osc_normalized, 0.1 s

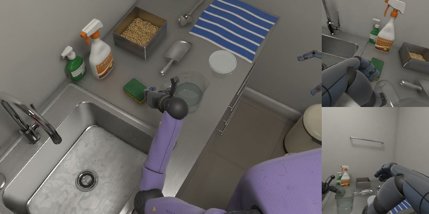R 422 -87 1240, 23 71 -66, 91 8 41, 83, tips 17 -11 104, 26 92 107, 7 92 107. L 606 306 1013, 62 -42 -66, -32 -90 28, 37, tips 17 -12 105, 26 -65 106, 7 -65 106. Camera 1 451 1998, 48 -12 -87, -23 -97 0

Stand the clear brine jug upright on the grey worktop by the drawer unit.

[0.000, 0.000, 0.000, 0.000, 0.000, 0.000, -1.00, 0.000, 0.000, 0.000, 0.000, 0.000, 0.000, 0.000, 0.000, 0.000, -0.030, 0.019, 0.033, 0.000, 0.000, 0.000, 0.09, 0.000, 0.000, 0.000, 0.000, 0.000, 0.000, 0.000, 0.000, 0.000]
